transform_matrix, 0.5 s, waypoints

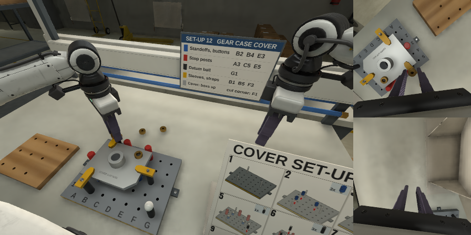R 502 -89 169, 0 0 -100, -99 16 0, 27. L 396 353 109, 0 0 -100, 46 89 0, 35. Base. Camera 148 31 500, 69 27 -67, 37 -93 0
right matrix: -0.161 -0.987 0.002 0.502 -0.987 0.161 -0.003 -0.089 0.002 -0.002 -1.000 0.169; gripper: 0.027
left matrix: -0.888 0.461 0.001 0.396 0.461 0.888 0.002 0.353 0.000 0.002 -1.000 0.109; gripper: 0.035
base: 0.000 0.000 0.000

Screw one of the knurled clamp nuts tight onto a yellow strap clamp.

right matrix: -0.161 -0.987 -0.005 0.502 -0.987 0.161 0.004 -0.089 -0.003 0.005 -1.000 0.169
left matrix: -0.984 -0.179 0.000 0.396 -0.179 0.984 0.001 0.353 0.000 0.001 -1.000 0.108
